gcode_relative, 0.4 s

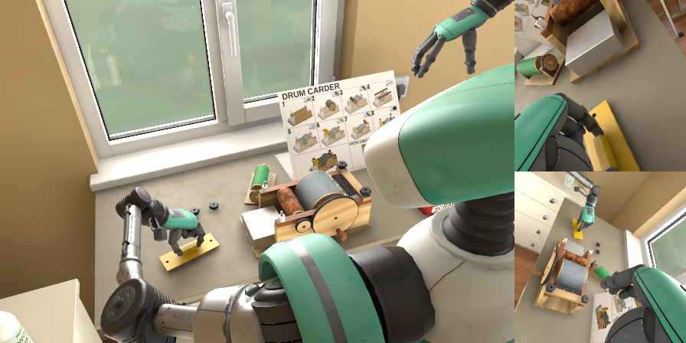R 477 -335 1280, -1 1 -100, 28 96 1, 96, tips 15 -12 123, 21 106 124, 4 106 125, -13 107 122, -28 104 102. L 546 310 877, 1 2 -100, -26 97 2, 24, tips 15 -20 124, 15 -74 125, 6 -45 62, -10 -42 56, -22 -42 51. Base. Camera -215 330 1655, 77 -23 -59, -32 -95 -5

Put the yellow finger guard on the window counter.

T2 G91 G1 X0.5 Y0.2 Z-7.1 A0.0 B0.0 C0.0 S9.0
